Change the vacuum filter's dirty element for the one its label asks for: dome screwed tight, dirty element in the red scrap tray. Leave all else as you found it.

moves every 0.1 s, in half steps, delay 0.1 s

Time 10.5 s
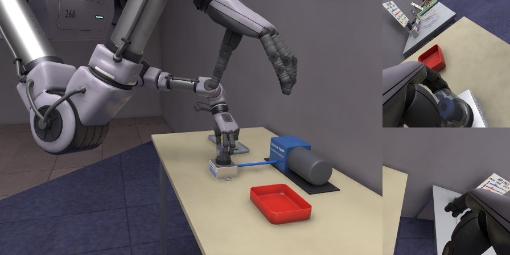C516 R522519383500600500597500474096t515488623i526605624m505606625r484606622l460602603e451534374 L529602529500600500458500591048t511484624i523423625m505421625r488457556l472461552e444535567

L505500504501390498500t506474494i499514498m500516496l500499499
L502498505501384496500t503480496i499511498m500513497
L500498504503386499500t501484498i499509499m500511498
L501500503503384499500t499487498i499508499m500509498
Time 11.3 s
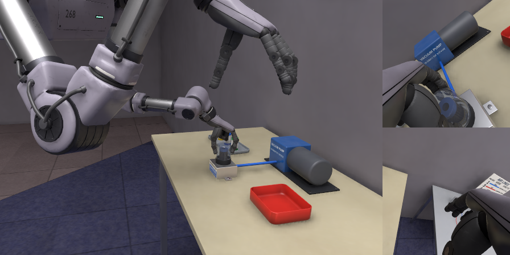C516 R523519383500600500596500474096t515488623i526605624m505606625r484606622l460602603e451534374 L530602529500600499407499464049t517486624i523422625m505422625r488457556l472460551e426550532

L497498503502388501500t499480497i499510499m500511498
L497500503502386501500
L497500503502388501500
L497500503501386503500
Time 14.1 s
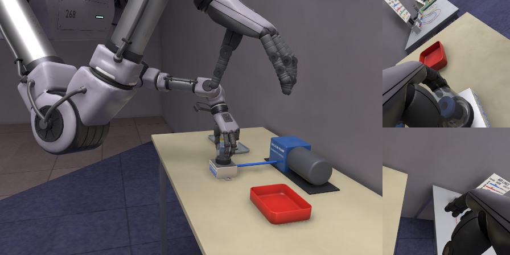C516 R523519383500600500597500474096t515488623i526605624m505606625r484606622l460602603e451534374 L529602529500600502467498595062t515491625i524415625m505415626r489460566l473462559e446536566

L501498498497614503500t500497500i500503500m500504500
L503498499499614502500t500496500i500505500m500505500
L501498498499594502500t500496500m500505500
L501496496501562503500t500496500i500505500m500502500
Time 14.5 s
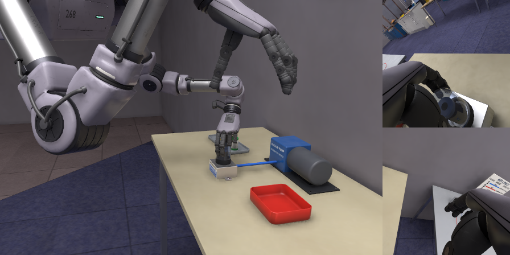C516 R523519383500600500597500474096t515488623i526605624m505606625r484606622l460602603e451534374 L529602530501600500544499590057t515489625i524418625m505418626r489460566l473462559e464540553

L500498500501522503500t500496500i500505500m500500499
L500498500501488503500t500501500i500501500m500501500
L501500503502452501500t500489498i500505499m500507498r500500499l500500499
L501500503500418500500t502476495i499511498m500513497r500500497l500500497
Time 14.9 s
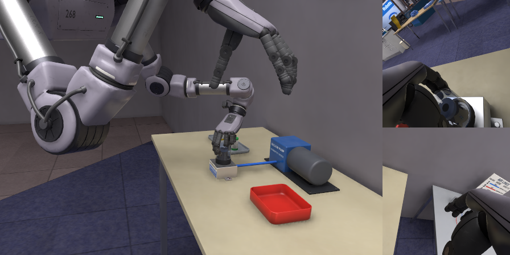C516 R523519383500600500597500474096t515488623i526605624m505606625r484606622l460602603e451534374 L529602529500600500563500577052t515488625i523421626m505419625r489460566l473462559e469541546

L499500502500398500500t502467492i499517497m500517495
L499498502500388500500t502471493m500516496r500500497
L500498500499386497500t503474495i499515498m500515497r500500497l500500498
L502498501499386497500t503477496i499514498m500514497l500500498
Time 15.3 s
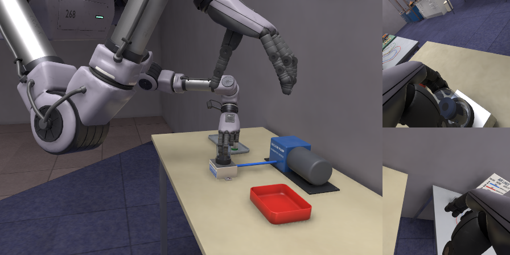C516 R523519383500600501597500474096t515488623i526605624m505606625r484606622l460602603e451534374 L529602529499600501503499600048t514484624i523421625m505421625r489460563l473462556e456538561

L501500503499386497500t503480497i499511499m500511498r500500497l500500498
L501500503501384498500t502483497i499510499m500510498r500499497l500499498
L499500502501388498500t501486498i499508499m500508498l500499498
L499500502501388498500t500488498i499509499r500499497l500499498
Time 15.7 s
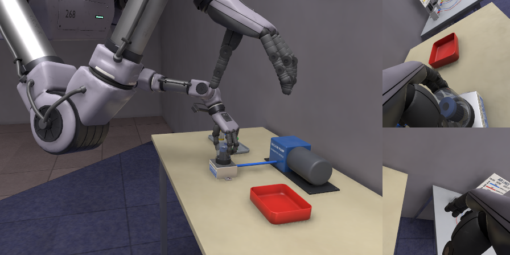C516 R523519383500600501597500474096t515488623i526605624m505606625r484606622l460602603e451534374 L529602529499600500431499572049t516484624i523421625m505421625r489460559l473462554e437537565

L499500502501386498500r500499498l500499498
L499500502503386499500t499487498i499510499m500509498
L499500502504388500500t500485498m500510498r500499499l500499499
L499500502504386500500t500483497i499511498r500499499
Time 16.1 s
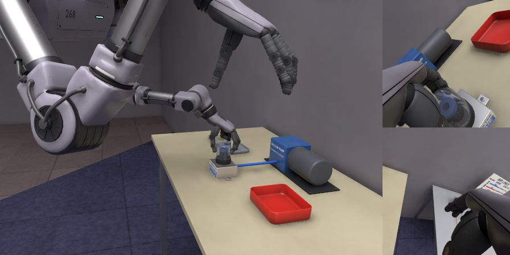C516 R523519383500600500597500474096t515488623i526605624m505606625r484606622l460602603e451534374 L529602529499600498400499501049t516485624i523421625m505421625r488458557l472461552e426546545

L499498502504386500500
L499498504502388501500
L499500504502386501500
L499500504502388501500
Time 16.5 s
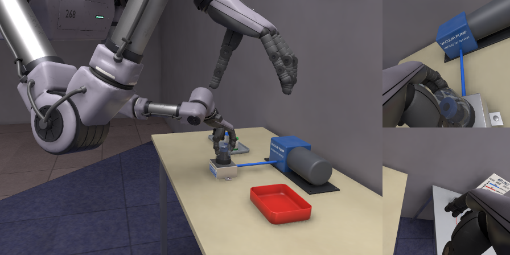C516 R523519383500600500596500474096t515488623i526605624m505606625r484606622l460602603e451534374 L530602529500600499429499429049t516485624i523421625m505422625r488457556l472460551e430552522

L497498501502390501500
L497498501501386503500
L497498501501400503500t499491499i500505500m500504499
L497498501501424503500t500501500i500501500m500501500
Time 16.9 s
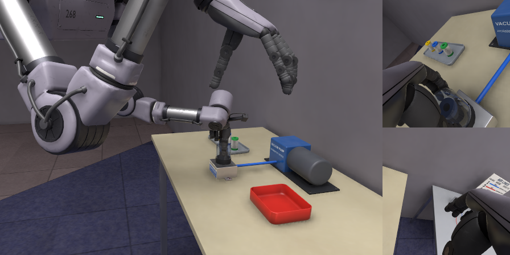C516 R523519383500600500597500474096t515488623i526605624m505606625r484606622l460602603e451534374 L530602529501600499501499400049t516486624i523422625m505422625r488457556l472460551e448552512

L497498501501454503500i500499500m500499500
L497500501499478502500
L498500499500494500500t500499500i500499500m500498500
Lt501500500i500499500
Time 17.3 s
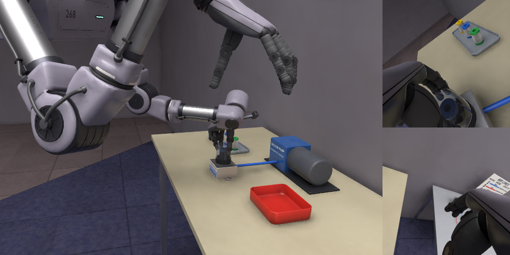C516 R523519383500600500597500474096t515488623i526605624m505606625r484606622l460602603e451534374 L529602529500600500538500408053t516489624i523421625m505421625r488457556l472460551e458551511

Lt500504500i500495500m500495500r500500501
Lm500495500r500502505l500501504
Lt499503500r500503506l501502505
L502500501500516500500t499500500r500502507l501502506
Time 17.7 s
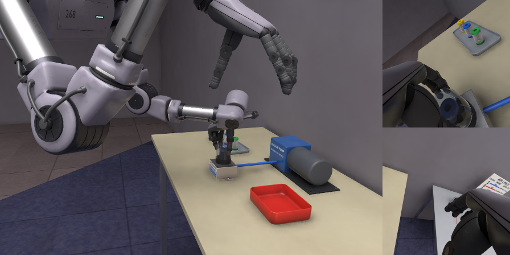C516 R523519383500600500597500474096t515488623i526605624m505606625r484606622l460602603e451534374 L529602529500600500538500408059t516491624i524417625m505417625r488458557l472460552e458551511

L502500501500540500500r500501505l500501504
L498502499500570500500r500500504l500500503
L498502499500594500500l500500502
L498500499500608500500
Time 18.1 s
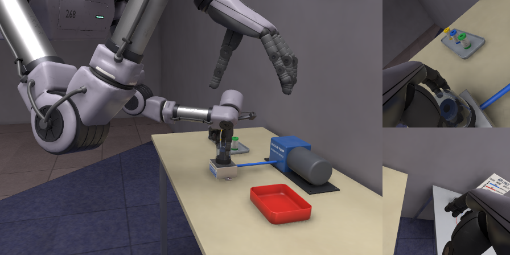C516 R523519383500600500597500474096t515488623i526605624m505606625r484606622l460602603e451534374 L530602529500600500513500401061t515491624i524416625m505415625r489460565l473462558e451552511

L499500502500614500500
L499500502498616499500
L499500502499614497500
L500498500499612497500
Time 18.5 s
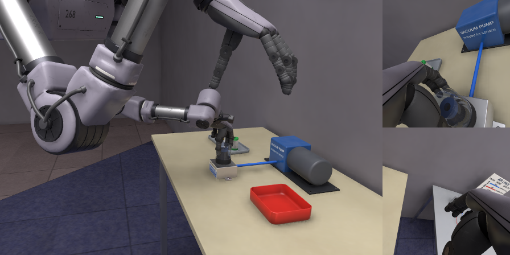C516 R523519383500600501597500474096t515488623i526605624m505606625r484606622l460602603e451534374 L529602529498600500440499420061t515491624i524416625m505415625r489460566l473462559e433553519

L500498500499614497500
L500498500498616499500
L499498502498616499500
L500498500496612499500
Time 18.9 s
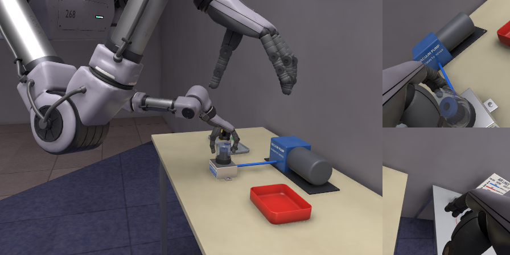C516 R523519383500600501597500474096t515488623i526605624m505606625r484606622l460602603e451534374 L529602529499600501401499488061t515491624i524416625m505415625r489460566l473462559e425548539

L500498500496612500500
L502498501497614501500
L502498501497614501500
L500498500497614501500
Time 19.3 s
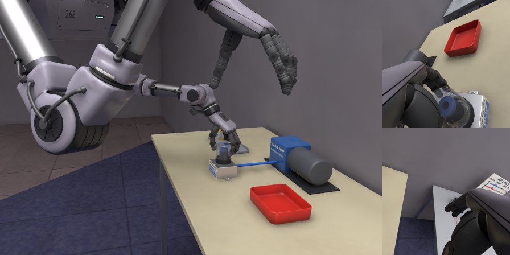C516 R523519383500600501597500474096t515488623i526605624m505606625r484606622l460602603e451534374 L529602529500600502422499562061t515491624i524416625m505415625r489460566l473462559e434539562

L502498501497614501500
L503496499497614501500
L501498496497614503500t500499500i500501500m500501500
L501498498499612504500t500495500i500505500m500504500
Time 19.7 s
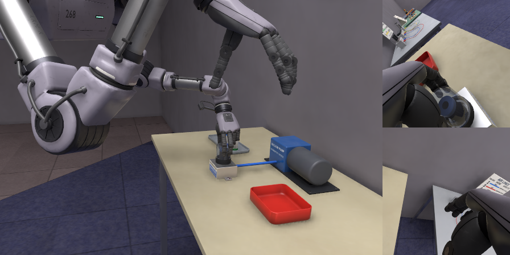C516 R523519383500600500597500474096t515488623i526605624m505606625r484606622l460602603e451534374 L529602530501600502490499600061t515491624i524416625m505415625r489460566l473462559e452537564

L501498498499612504500m500505500
L501496498500590504500t500495500i499505500m500505500
L501496498500556504500t500496500i500499500m500499500
L499498502501516503500t500498500i500501500m500501500
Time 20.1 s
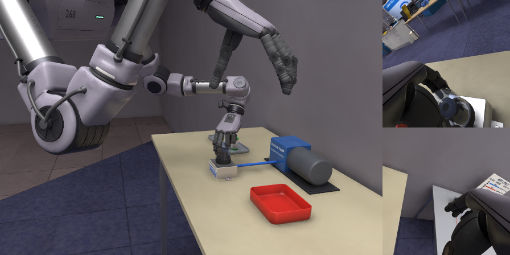C516 R523519383500600500596500474096t515488623i526605624m505606625r484606622l460602603e451534374 L530602529501600499559500580053t515487624i523420625m505420625r489460566l473462559e468541548

L499500502502484501500t500493500i500503500m500503500r500500499l500500499
L498500499502446501500t500489499i499507500m500506499r500500497l500500497
L500500500500412500500t501487499m500506499
L499500502500392500500t501486498i499507499m500507498r500500497
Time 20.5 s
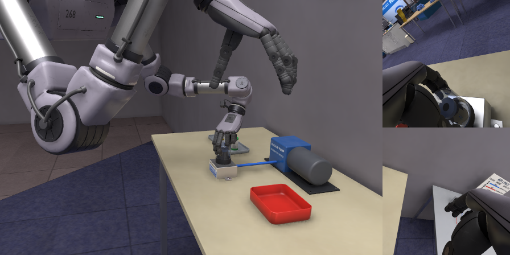C516 R523519383500600500597500474096t515488623i526605624m505606625r484606622l460602603e451534374 L530602529500600501554499584051t515486625i523420625m505420625r489460564l473462558e467540549

L499500502498386499500t502486498m500507499r500500497l500500498
L500500500498384499500t502487498i499508499l500500498
L500500500499386497500r500500497l500500498
L500500500501386498500r500499497l500499498
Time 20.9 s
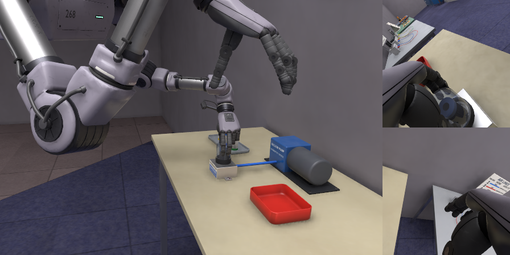C516 R523519383500600501597500474096t515488623i526605624m505606625r484606622l460602603e451534374 L529602529499600501479499598050t515485624i523420625m505420625r489460561l473462555e450536565

L500500500499388497500
L499500502499390497500r500499498l500499498
L499500502501386498500
L500500500503386499500
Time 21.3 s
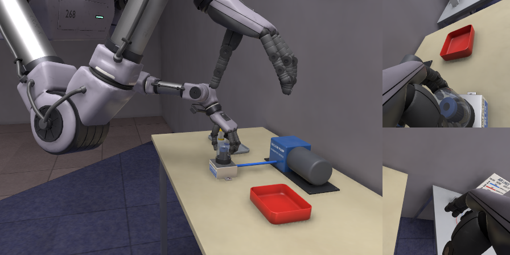C516 R523519383500600501597500474096t515488623i526605624m505606625r484606622l460602603e451534374 L529602529499600499416500554050t516485624i523420625m505420625r488459558l473461553e432539561

L500500500503388499500t500488498r500499499l500499499
L501500503503386499500
L501500503504386501500
L499500502504388501500
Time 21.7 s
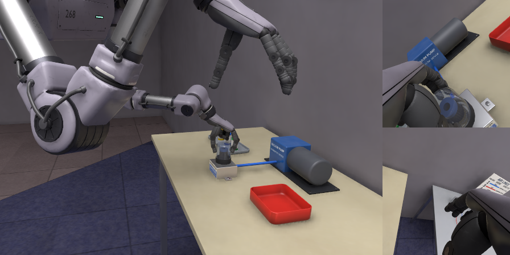C516 R523519383500600500597500474096t515488623i526605624m505606625r484606622l460602603e451534374 L529601529500600498403500477050t516485624i523421625m505421625r488458556l472460552e425549537

L499498502504390501500
L499500502502388501500
L499500502502388501500
L499498502502388501500
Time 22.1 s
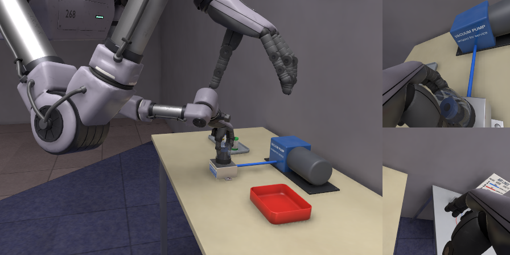C516 R523519383500600500596500474096t515488623i526605624m505606625r484606622l460602603e451534374 L530601529500600499449499414050t516486624i523421625m505422625r488458556l472460552e435553517

L499498502501390503500t500487499i500506500m500504499r500499499l500499499
L499498502501404503500t500494500i500502500m500502500r500499500
L497498501501430503500t501500500i500499500m500499500r500501500l500501500
L497500501499464502500t501500500r500501501l500501501
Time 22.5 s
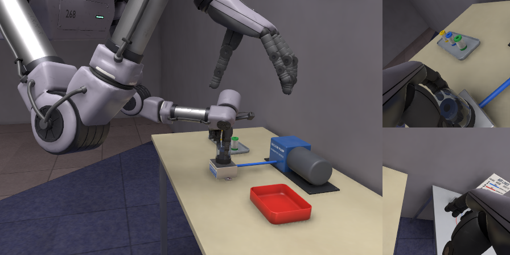C516 R523519383500600500597500474096t515488623i526605624m505606625r484606622l460602603e451534374 L530601529500600500521500402050t515487624i523422626m505422625r488457556l472460551e453551511

L497500501500494500500t501500500i500499500m500499500
L499500502500524500500t500501500i500499500m500499500
L500500500500546500500t500501500i500498500m500498500
L500500500500570500500t499504500i500495500m500495500r500500501l500500501
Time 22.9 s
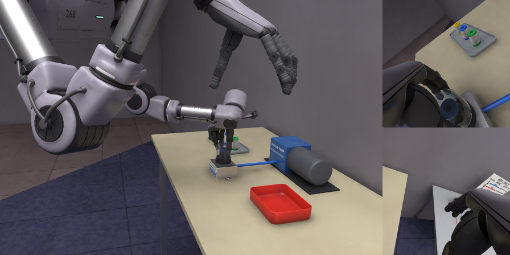C516 R523519383500600500597500474096t515488623i526605624m505606625r484606622l460602603e451534374 L529601529500600500530500405054t516489624i523420625m505420625r488458557l472460552e456551511

L498502499500594500500r500501505l500501504
L497502501500608500500t499502500r500502506l500502505
L499500502500612500500r500502506l500502505
L500498500499614497500t500499500r500501505l500501504
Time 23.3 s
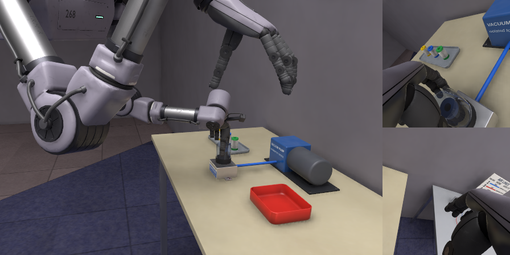C516 R523519383500600500597500474096t515488623i526605624m505606625r484606622l460602603e451534374 L529601529499600500472500404062t515492624i524416625m505416625r489459561l473462555e441553514

L500498500499614497500
L500498500499614497500
L502498501499614497500
L502498501498612499500
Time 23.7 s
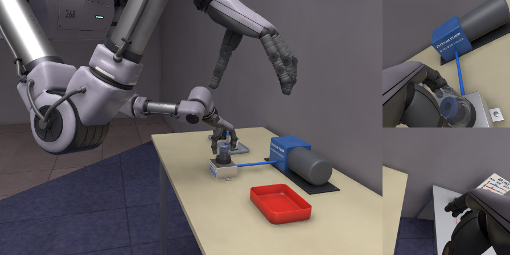C516 R523519383500600501597500474096t515488623i526605624m505606625r484606622l460602603e451534374 L529602529499600501411499453061t515492624i524415625m505416625r489460566l473463559e427551529

L500498500498612499500
L500498500498614499500
L500498500496612499500
L502498501496614500500
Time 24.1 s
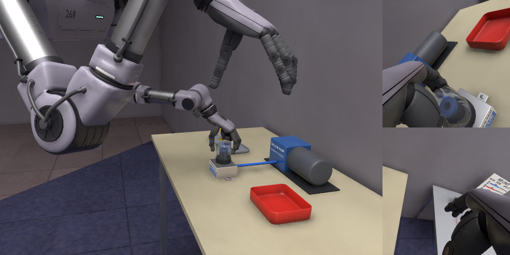C516 R523519383500600501597500474096t515488623i526605624m505606625r484606622l460602603e451534374 L529602529499600502404499529061t515492624i524415625m505416625r489460566l473463559e428544552

L502496501497612501500
L503496499497614501500
L501496498497614501500
L503496499497612501500
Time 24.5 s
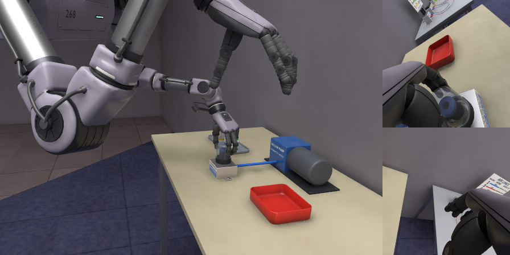C516 R523519383500600500597500474096t515488623i526605624m505606625r484606622l460602603e451534374 L529602529500600502454498589061t515492624i524415625m505416625r489460566l473463559e443536566

L503498499497612503500t500499500i500501500m500501500
L501498496497614503500t500496500i500504500m500504500
L501498498499612502500t500495500i500505500m500505500
L501498498499590502500t500495500i500505500m500505500
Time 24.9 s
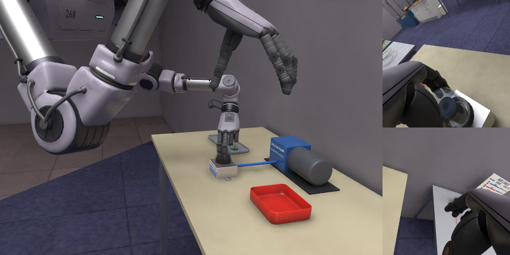C516 R523519383500600500597500474096t515488623i526605624m505606625r484606622l460602603e451534374 L529602529501600500529500596059t515491624i524417625m505417625r489460566l473463559e461539557

L501498498501556503500t500496500i500501500m500501500
L500498500501526503500t500501500i500499500m500499500
Lt500496500i500502500m500502500
L500498500t500491499i500505500m500506499r500499498l500500498
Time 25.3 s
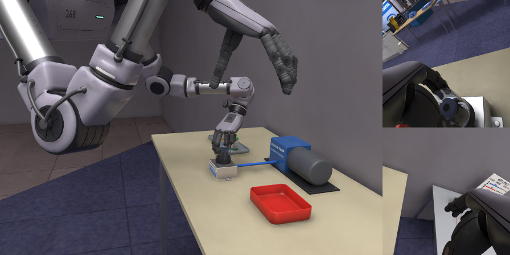C516 R523519383500600500597500474096t515488623i526605624m505606625r484606622l460602603e451534374 L529601529501600499568500573053t515487625i524420625m505419626r489460566l473463559e470541545

Lt501487498i499507499m500508498r500500497
Ll500500497
L500500500502482501500t501486498i499507499m500508498r500500497
L500498500500460500500r500500497l500500498
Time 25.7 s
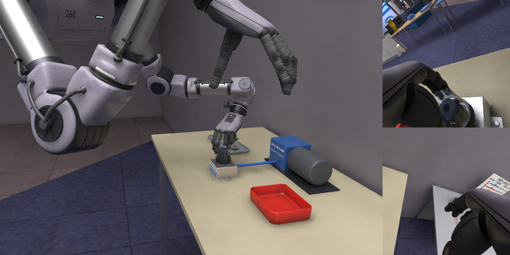C516 R523519383500600500597500474096t515488623i526605624m505606625r484606622l460602603e451534374 L529601529500600500569500573050t515486624i523422625m505421625r489460563l473463557e470541545

L502500501500430500500l500500498
L502500501500408500500r500500497l500500498
L502498501501394498500
L499498502499390497500r500499497l500499498
